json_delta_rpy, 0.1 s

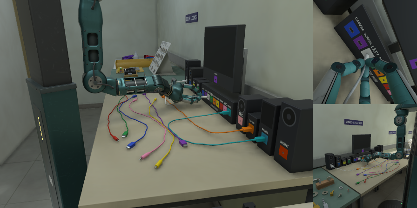R 513 -123 898, 84 -48 -25, -32 -82 47, 1, tips 0 -9 152, 8 5 153, -7 4 151. Base. Camera -306 -849 1210, 58 75 -30, 79 -62 -3

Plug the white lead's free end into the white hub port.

{"arm": {"position": {"x": 1.8, "y": -0.3, "z": 0.0}, "grip": 0.00}}
